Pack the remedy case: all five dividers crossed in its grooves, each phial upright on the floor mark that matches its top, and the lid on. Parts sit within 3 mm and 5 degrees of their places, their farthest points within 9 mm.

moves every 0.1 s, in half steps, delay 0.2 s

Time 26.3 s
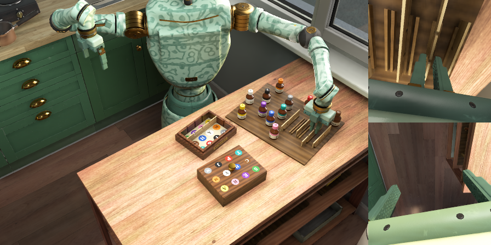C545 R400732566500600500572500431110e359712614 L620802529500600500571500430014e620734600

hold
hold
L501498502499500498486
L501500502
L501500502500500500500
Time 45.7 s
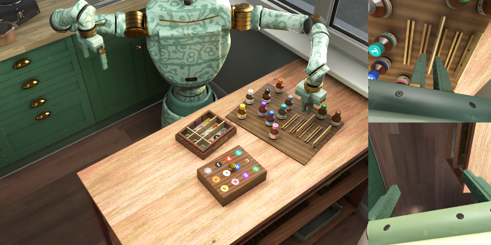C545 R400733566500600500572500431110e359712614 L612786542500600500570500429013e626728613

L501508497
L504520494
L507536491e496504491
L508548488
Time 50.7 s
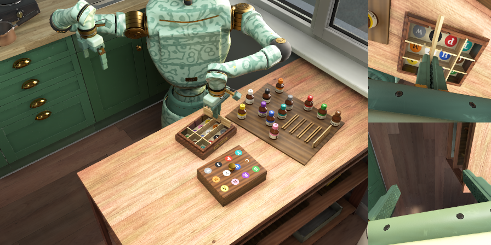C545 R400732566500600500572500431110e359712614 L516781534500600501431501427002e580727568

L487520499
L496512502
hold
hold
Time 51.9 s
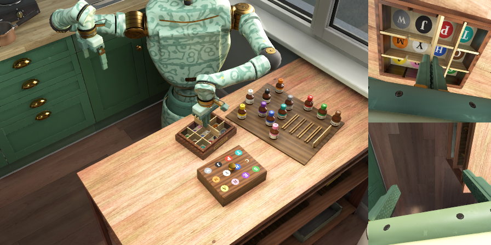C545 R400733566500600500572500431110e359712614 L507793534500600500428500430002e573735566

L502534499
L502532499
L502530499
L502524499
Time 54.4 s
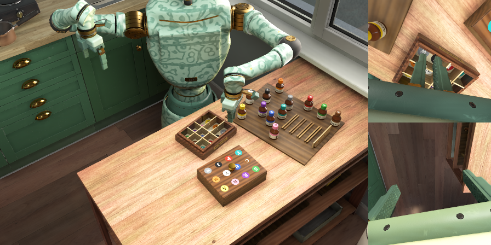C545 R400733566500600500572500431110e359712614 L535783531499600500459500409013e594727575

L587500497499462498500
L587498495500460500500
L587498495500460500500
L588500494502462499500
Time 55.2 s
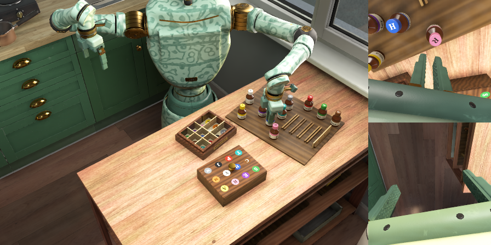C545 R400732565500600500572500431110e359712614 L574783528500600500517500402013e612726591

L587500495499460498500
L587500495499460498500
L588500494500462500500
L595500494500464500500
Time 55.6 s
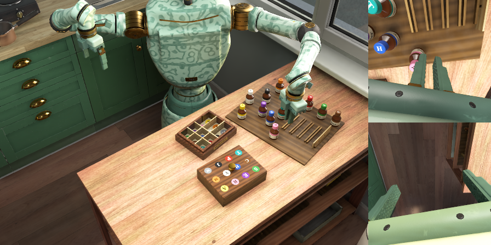C545 R400732566500600500572500431110e359712614 L593783527500600500545500411013e617726596

L597502495499470498500
L589504496499480498500
L574508496499490498500
L548510496
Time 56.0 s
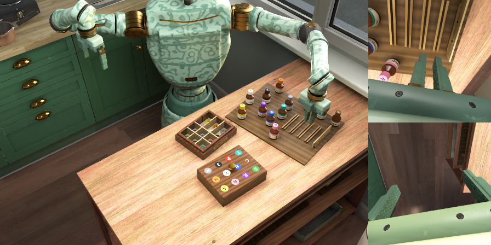C545 R400732566500600500572500431110e359712614 L613784525499600500567501426013e618727598

L525512498
L511508500
hold
hold
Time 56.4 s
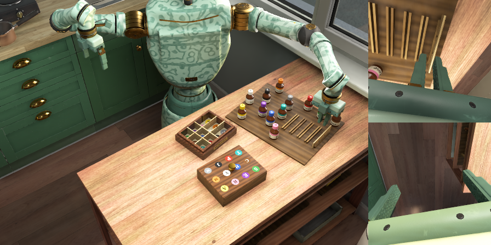C545 R400732565500600500572500431110e359712614 L624786525499600500571500429013e618729597

hold
L501508497
L504520494
L507536491500498500500
L507548491
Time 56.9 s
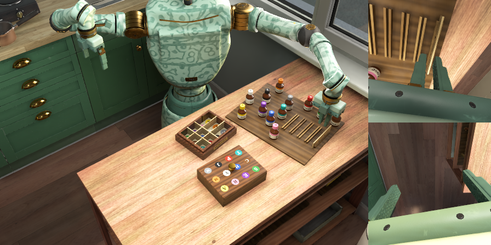C545 R400732566500600500572500431110e359712614 L625787524500600500571500429013e617730597

L506546493e491514489
L504538498
L502528499
L500524500
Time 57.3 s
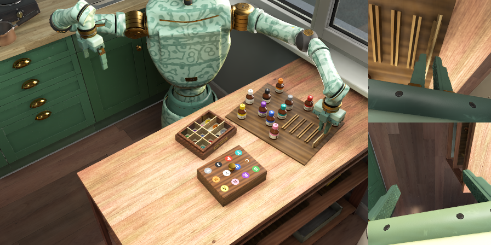C545 R400733565500600500572500431110e359712614 L626796522500600500571500430013e615733594

L500516500
L500510500
L499504503
hold
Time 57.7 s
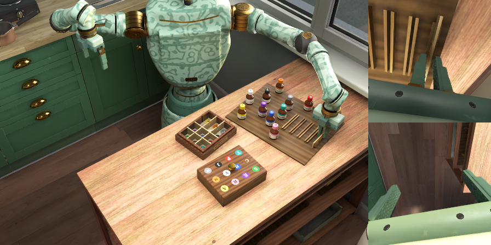C545 R400732565500600500572500431110e359712614 L627802522500600500571500430013e614735593

hold
L500498500500500500487
L500500500
hold
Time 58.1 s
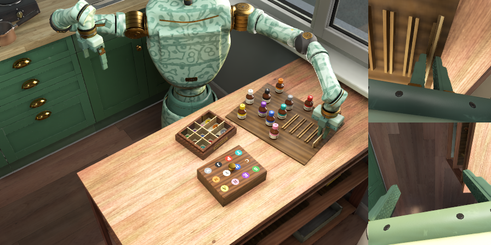C545 R400732566500600500572500431110e359712614 L626802522500600500571500430013e614736593

hold
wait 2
L501488502
L501474502
L498448501
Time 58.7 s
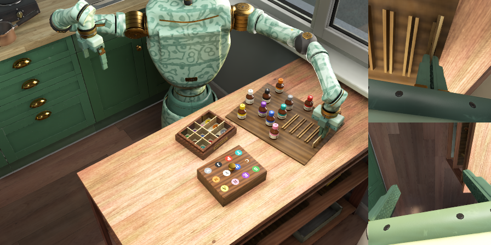C545 R400733566500600500572500431110e359712614 L626802522500600500571500430002e614736593

L494426500
L478420505500504500500
L460426508500510500500
L437446510500522500500
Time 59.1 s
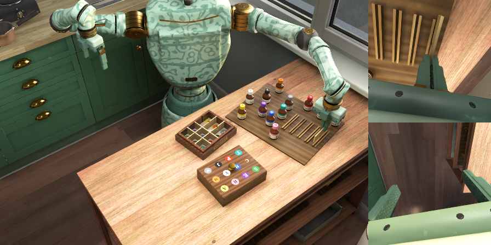C545 R400732566500600500572500431110e359712614 L626790522500600500571500429002e615732594

L422464515503532501500e506480509
L415482515503536501500e502484506
L415492515501538502500
L417498514501538502500
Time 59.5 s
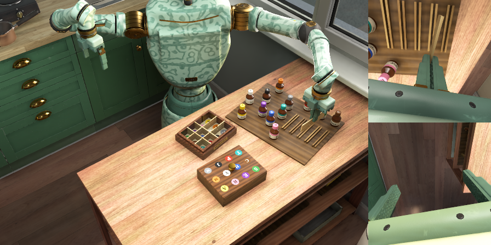C545 R400733566500600500572500431110e359712614 L612780525501600500557499418002e618726597

L417500514501538502500
L415502515501538502500
L415500515501538502500
L417498514500538500500
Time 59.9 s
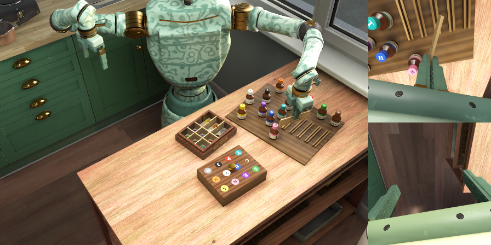C545 R400733565500600500572500431110e359712614 L594779528500600500532500405002e617725597

L419500513500538500500
L419500513501538502500
L419500513501538502500
L419498513500538500500
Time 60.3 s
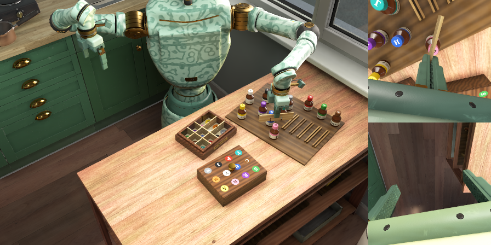C545 R400732566500600500572500431110e359712614 L576779531501600500503500400002e615725594

L419498513500538500500
L420500515501538502500
L420500515501536502500
L419498513500536500500e463494468
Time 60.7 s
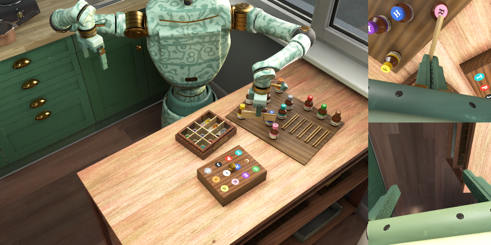C545 R400732566500600500572500431110e359712614 L558779534500600500475500403002e609725588

L417498514500538500500e458494465
L417498514500538500500
L417500514501536502500
L413504514501534502500
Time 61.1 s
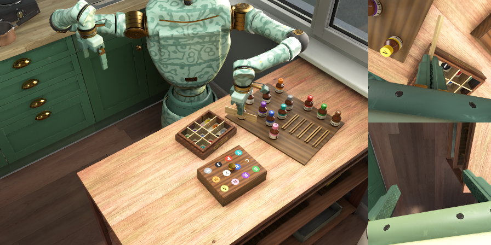C545 R400733566500600500572500431110e359712614 L540779537501600500449500414002e601725580

L409510515500530500500
L422518515498518501500
L440524511498508501500
L465524505
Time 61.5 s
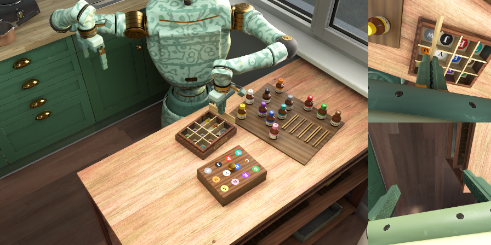C545 R400733565500600500572500431110e359712614 L521781540501600500430501429002e589726572

L486520503
L496512502
hold
hold
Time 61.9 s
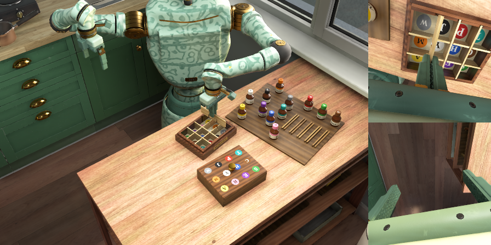C545 R400733565500600500572500431110e359712614 L515786541500600500429500430002e582729569

hold
L503508501
L505520502
L503530501
L503532501500502500500
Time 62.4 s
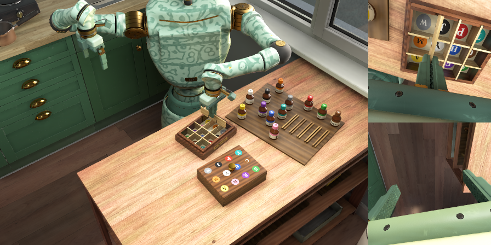C545 R400732566500600500572500431110e359712614 L515787541500600500429500430002e582730569

L501532502
L501528502
L501530502
L502532499
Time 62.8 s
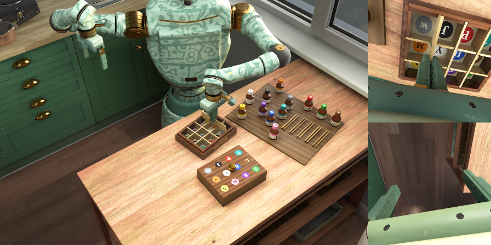C545 R400733566500600500572500431110e359712614 L515793541500600500428500430002e583734570

L502532499
L502528499
L501522502
L501514502
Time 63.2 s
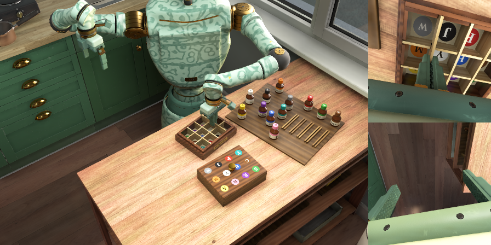C545 R400732566500600500572500431110e359712614 L515799541500600500428500430002e582738570

L502508499
hold
hold
hold
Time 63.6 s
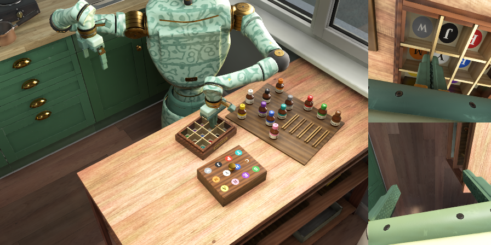C545 R400732566500600500572500431110e359712614 L515801541500600500428500430002e582740570

L502506499502500499511
L502502499
L500496500
L499492503
L501486502
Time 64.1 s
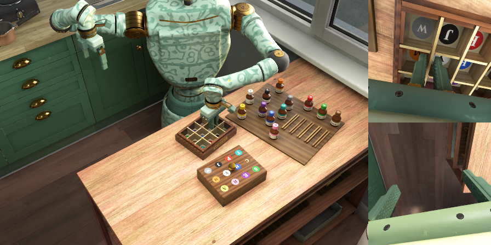C545 R400733565500600500572500431110e359712614 L515802541500600501428501430013e582740570

L501474502
L503452503
L509434505501500502525
L526430515
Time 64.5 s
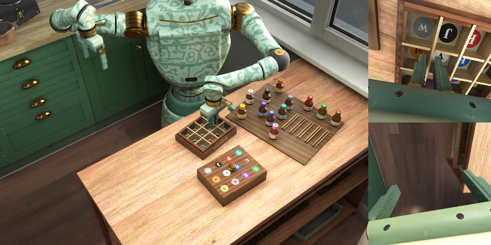C545 R400732565500600500572500431110e359712614 L515799541500600500428500430013e582738570

L546436529500500500500
L568456539
L582474547
L588490551
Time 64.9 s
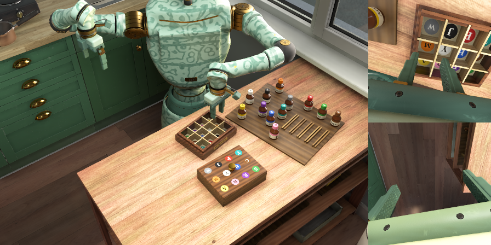C545 R400733565500600500572500431110e359712614 L521785545500600500428500430038e589729572

L586500552
L571506542
L557510533
L538514524502500499500
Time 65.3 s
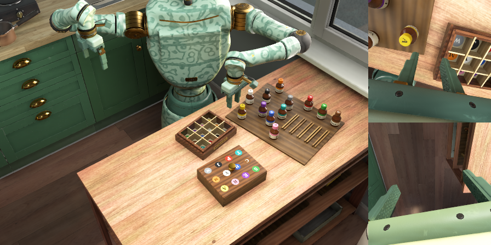C545 R400732566500600500572500431110e359712614 L539782554499600499428499430038e606727584

L520514513
L509508505
hold
hold
